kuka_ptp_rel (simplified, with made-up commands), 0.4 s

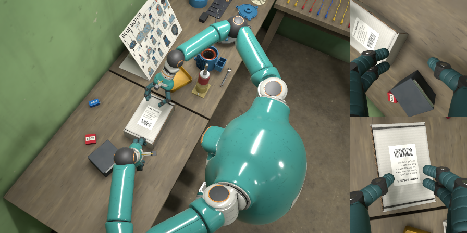R joints 94 66 -77 111 99 -55 64, 473 -79 988, 16 45 -88, 99 -3 17, 43, tips 0 -31 146, 12 29 147, -12 30 147. L joints 76 81 -59 125 105 -64 -1, 390 162 985, 5 -44 -90, -49 77 -40, 58, tips 0 38 145, 12 -37 146, -12 -37 147. Torso joints 471. Base. Camera 124 471 2086, 19 -42 -89, -87 -48 5

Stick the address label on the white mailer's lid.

R: PTP_REL {A1 -0.49, A2 9.10, A3 1.26, A4 0.36, A5 6.84, A6 -4.21, A7 -9.76}
R: GRIP(55.6)
R: SET_thumb({thumb_x 0.0, thumb_y -5.4, thumb_z 0.0})
R: SET_index({index_x 0.0, index_y 5.5, index_z 0.0})
R: SET_middle({middle_x 0.0, middle_y 5.3, middle_z 0.1})
L: PTP_REL {A1 -0.18, A2 -0.14, A3 -0.14, A4 -0.19, A5 -0.05, A6 0.05, A7 -0.15}
L: GRIP(59.3)
